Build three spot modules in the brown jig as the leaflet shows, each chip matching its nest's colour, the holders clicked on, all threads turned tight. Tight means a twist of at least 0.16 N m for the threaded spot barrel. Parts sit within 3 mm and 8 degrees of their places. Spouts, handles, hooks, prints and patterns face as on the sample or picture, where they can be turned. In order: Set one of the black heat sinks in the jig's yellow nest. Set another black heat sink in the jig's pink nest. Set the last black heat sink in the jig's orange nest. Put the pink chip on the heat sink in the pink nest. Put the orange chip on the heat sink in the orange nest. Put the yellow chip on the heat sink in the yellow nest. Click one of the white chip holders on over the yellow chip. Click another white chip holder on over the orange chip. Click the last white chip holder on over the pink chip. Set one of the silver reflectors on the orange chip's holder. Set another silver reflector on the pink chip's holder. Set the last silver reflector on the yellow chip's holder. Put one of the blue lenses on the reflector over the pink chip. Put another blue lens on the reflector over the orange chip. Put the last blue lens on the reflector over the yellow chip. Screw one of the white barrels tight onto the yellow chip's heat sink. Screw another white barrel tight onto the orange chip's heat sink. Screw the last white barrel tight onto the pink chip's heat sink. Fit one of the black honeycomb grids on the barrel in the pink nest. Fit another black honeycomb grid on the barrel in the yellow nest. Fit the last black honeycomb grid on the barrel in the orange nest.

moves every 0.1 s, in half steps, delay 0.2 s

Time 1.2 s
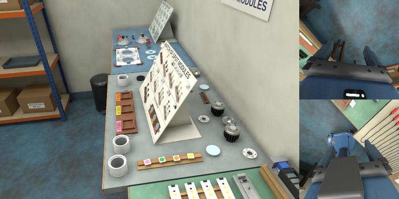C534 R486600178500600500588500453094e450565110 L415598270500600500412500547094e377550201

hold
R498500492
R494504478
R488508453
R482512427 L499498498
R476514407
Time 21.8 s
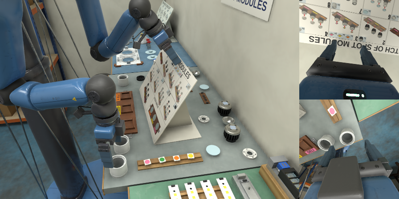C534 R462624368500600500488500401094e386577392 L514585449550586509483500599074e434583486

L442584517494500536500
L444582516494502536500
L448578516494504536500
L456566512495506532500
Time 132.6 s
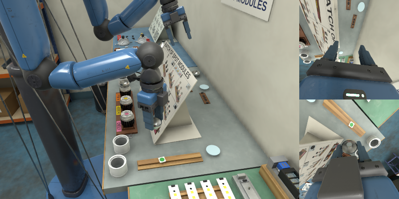C534 R492611391503600497446500416048e411564391 L531576479533593485594469517064e444563497

R443508582502498498500 L544578552496464509500
R443512582500498498500 L540580551496464509500
R443514582500498498500 L538582551496460511500
R446516582 L536582553496456511500
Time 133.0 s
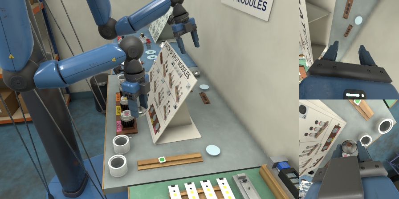C534 R479613410505600496447499415048e401563386 L542593491530595489587477545064e448563498

R454522572500500498500 L535582556496452509500
R463528555500500498500 L532580561496448509500
R479528533 L527576566496444509500
R491524514 L522572571493440508500
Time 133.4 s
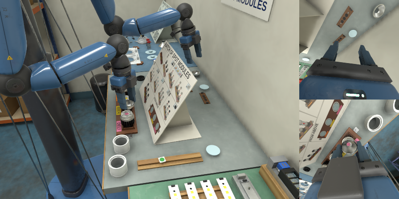C534 R468618425507600495447500415048e400562379 L550610504525597496566486574064e456561501

R499512504 L517566576493438506500
R500504502 L516560582493438506500
L519554584491440506500
L520550582493446504500
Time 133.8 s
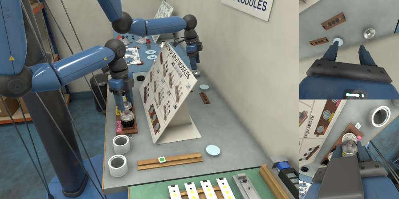C534 R467621427507600496447500415048e401562379 L554625521521598501525494597064e465557505

L518546570495458503500
L516542554497470503500
L511532532498482500500
L503522514500492500500
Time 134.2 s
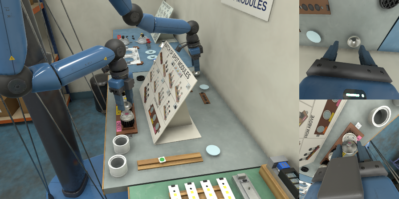C534 R467621427507600496447500415048e401562379 L559636537517599502492500600064e477550513

L499510504500498500500
L500500500
hold
hold
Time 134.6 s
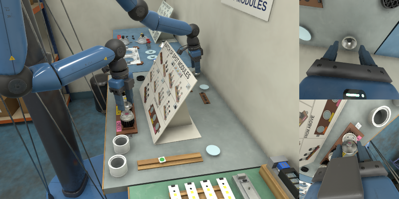C534 R467621427507600496447500415048e401562379 L559639539517599502488500599064e480547515

hold
R500506498 L500500500
R499514496
R498518498
R498518500
